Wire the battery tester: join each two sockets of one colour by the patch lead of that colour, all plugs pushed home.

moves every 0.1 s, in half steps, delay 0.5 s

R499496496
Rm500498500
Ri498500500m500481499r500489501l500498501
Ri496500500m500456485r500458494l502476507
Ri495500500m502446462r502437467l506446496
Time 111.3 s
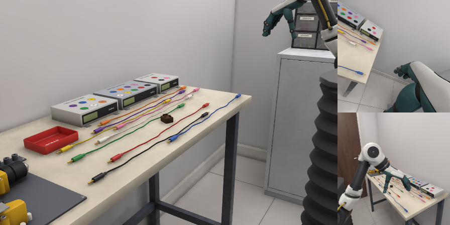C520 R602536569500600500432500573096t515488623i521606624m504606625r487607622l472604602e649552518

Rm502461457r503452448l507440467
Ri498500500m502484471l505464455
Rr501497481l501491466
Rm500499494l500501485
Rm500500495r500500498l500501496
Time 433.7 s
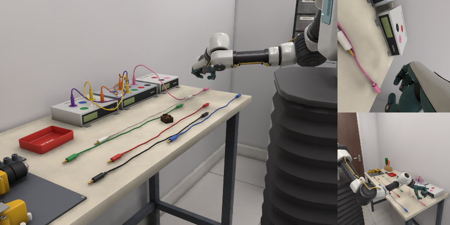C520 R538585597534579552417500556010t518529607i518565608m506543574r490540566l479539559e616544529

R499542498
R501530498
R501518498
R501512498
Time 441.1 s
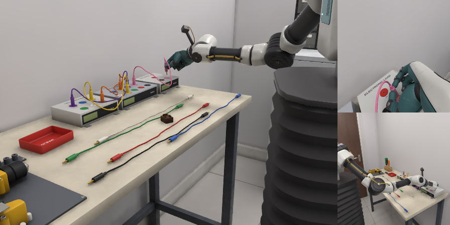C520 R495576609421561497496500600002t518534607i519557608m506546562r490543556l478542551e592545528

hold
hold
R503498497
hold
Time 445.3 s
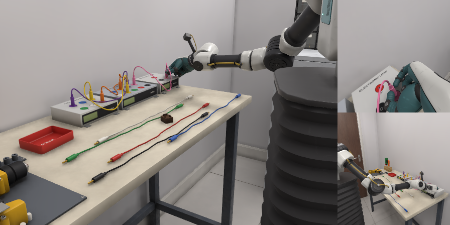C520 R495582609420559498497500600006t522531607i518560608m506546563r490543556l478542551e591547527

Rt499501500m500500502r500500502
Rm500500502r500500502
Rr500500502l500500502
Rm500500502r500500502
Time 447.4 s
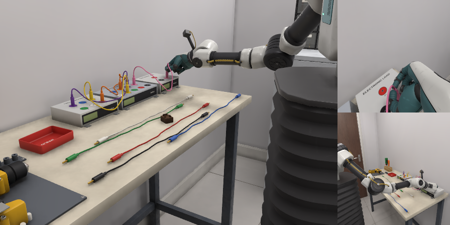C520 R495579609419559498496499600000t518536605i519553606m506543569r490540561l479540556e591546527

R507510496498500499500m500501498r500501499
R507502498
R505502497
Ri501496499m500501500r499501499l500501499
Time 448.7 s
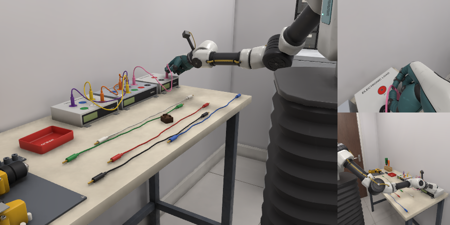C520 R494580609420560497496500600000t518536606i519553607m507545564r490542556l478542551e590546527

R526494480512490472500r500500502
R533494478516486465500
R537496477516486465500
R542496474516486465500
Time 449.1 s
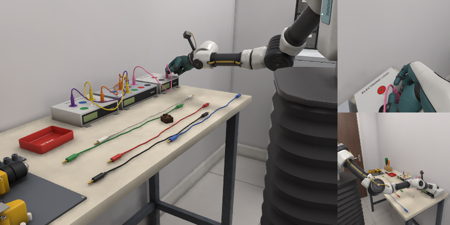C520 R495580609419559498496499600010t517529606i517565608m507544570r490541563l479539558e591547527

R546496469516486463500
R550498466516484463500
R552498466516484463500
R553500464516486463500
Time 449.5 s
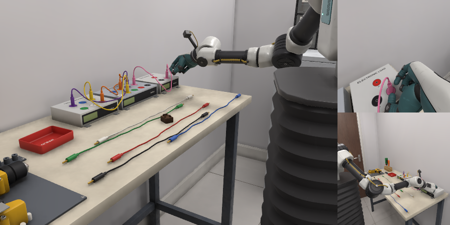C520 R501580605431573498489493599010t518529606i518565608m507543574r490541565l478539560e598546529

R553500464516486463500
R553500464516486463500
R552500466516486465500
R552500466514486464500
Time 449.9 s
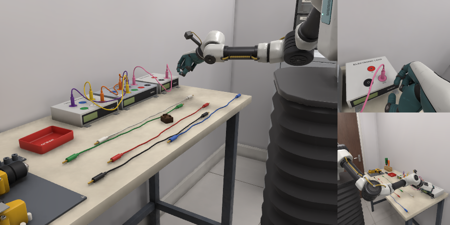C520 R511581600451587501477486596010t518529606i518565608m507543574r490541566l478539560e607543531

R553502464514486462500
R551502464516486463500
R548502467516486463500
R544502468516486463500
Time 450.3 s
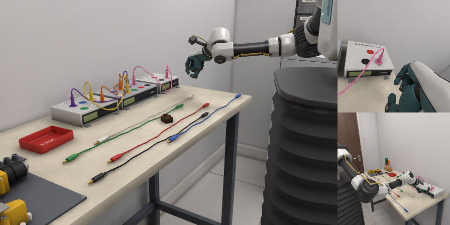C520 R522582594474596508464483592010t518529606i518565608m507543574r490541566l478539560e617537535

R541502471514486462500
R536504472514486462500
R531502477516486463500
R525502478516486463500
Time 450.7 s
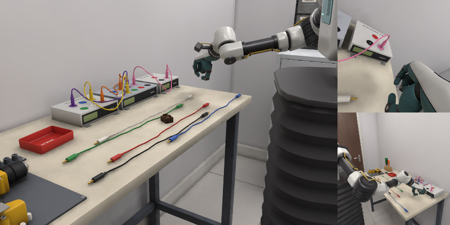C520 R533583588497599517452484586010t518529606i518565608m507543574r490541566l478539560e624529537

R520502480516486463500
R515502483516486463500
R512502487516488465500
R506502491511492476500
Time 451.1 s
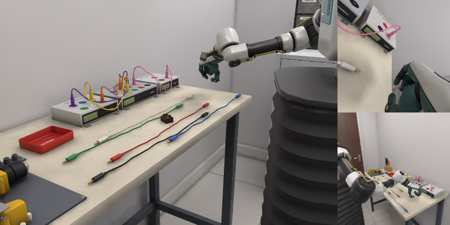C520 R542584583519594527440489580010t518529606i518565608m507543574r490541566l478539560e627530537

hold
R500496500501498498500
hold
hold
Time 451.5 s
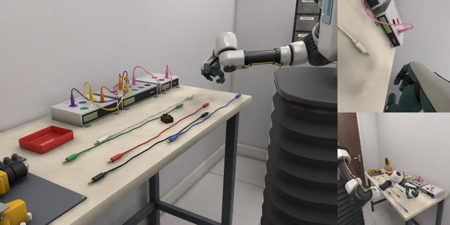C520 R546584580538583540432496573010t518529606i518565608m507543574r490541566l478539560e624542528

hold
hold
hold
R496498499
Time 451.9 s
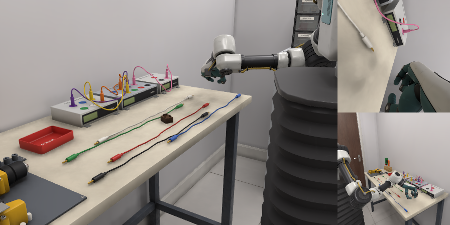C520 R547584580543579543429500571010t518529606i518565608m507543574r490541566l478539560e622548524

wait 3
B500500501
B500500511
B501500528
B502500544
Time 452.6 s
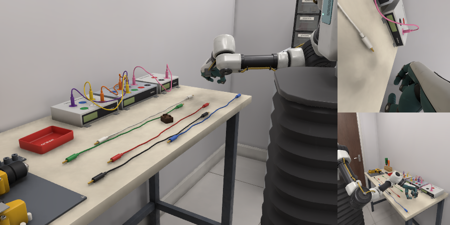C520 R547584580543579543429500571010t518529606i518565608m507543574r490541566l478539560e622548524

B503500552
B502500548
B501499534
B500500515
hold
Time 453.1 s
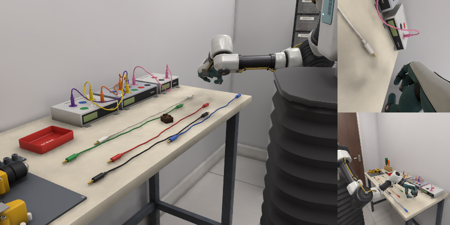C520 R541584578541579545427500568010t518529606i518565608m507543574r490541566l478539560e618548525

hold
hold
hold
hold
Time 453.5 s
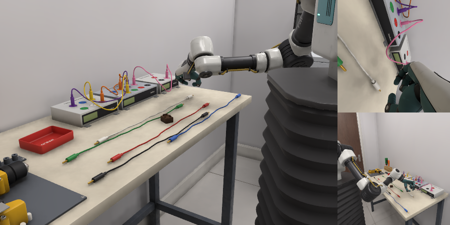C520 R519584569535579550418500558010t518529606i518565608m507543574r490541566l478539560e603548527

R498514499
R496530499
R496546499501500498500
R496548501
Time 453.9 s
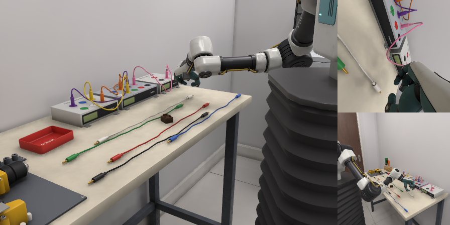C520 R519584569535579550418500557010t518529606i518565608m507543574r490541566l478539560e603548527

R496542501
R498532499
R499520498
R501512498
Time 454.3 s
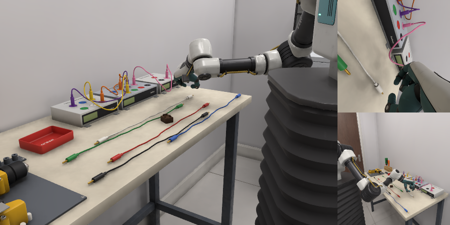C520 R519587569535579550418500557010t518529606i518565608m507543574r490541566l478539560e602550525

hold
hold
Rt500505500i500495500
R502498501
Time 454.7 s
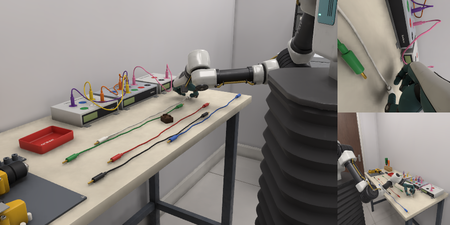C520 R518596569536579550418501557010t518529606i518565608m507543574r490541566l478539560e600555519

hold
Ri500495500
Rt500501500
Rt500502500i500496500
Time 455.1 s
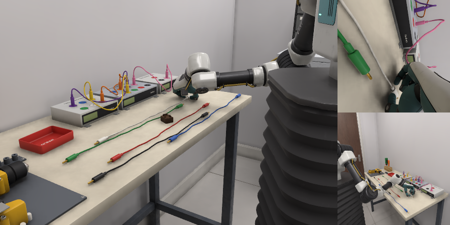C520 R518598569535579550418500557010t517529606i518565607m507543574r490541566l478539560e600556518

Rt500499500i500500501
Rt500501499i500498499m500500499r500500499l501500499
Rt501502498i501497498m500500497r500500497l501500497
hold
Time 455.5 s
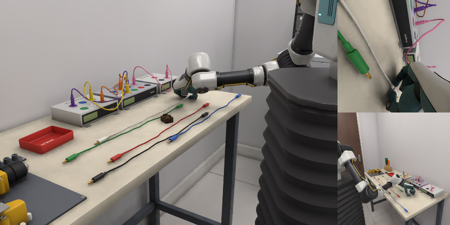C520 R518598570535579550418500557002t517534606i518559607m507543574r490541566l478539560e600556518

Rt500503499i500496499m500500497r500500497l501500497
Rm500500497r500500497
Rm500500497l500500498
Rm500500497r500500497l500501498
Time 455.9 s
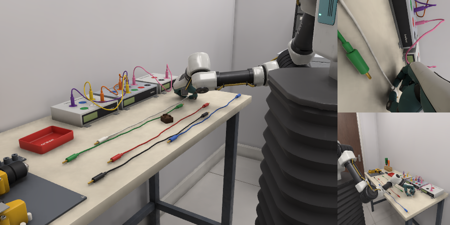C520 R518598570535579550418500557002t517534606i518558607m507543573r490541565l479539559e600556518

Rm500500497l500501498
hold
Rm500501498r500501499l500501499
hold
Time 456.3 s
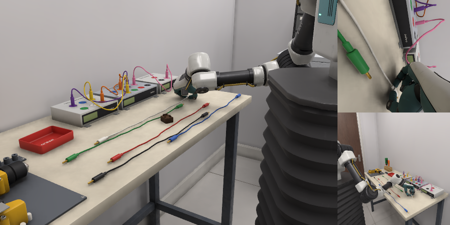C520 R518598569535579550418500557001t518534606i518557607m507543569r490541561l479539555e600556518

R501498498t501505498i501494498r500501499
R499492498t501511495i502489494m500500501r500501500
R495486497499502502500t502518490i503484489
R489478493501508513500i503484490m500500499r500501499l500501499
R486474490500518525500t501513494i502488493m500501498r500501498l500501498
R481472487498524532500t501508496i501491495m500501497
R473470485495526534500r499501498
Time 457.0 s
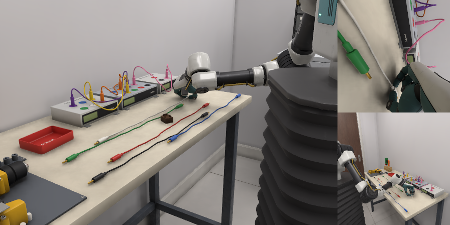C520 R518598569535579550418500557001t518534606i518557608m507544565r490542558l478541553e600556518

R466468481497526534500
R462468478498526532500t503508496
R457468474498526532500
R453468473495526534500
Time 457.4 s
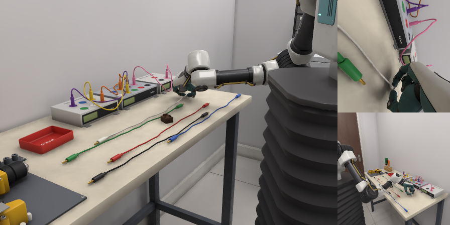C520 R517595569532582548421494562000t517536606i522557608m507545564r490543557l478542552e600556518

R451468473495526534500
R449468472497526534500
R448470472498526532500
R448472472498526532500
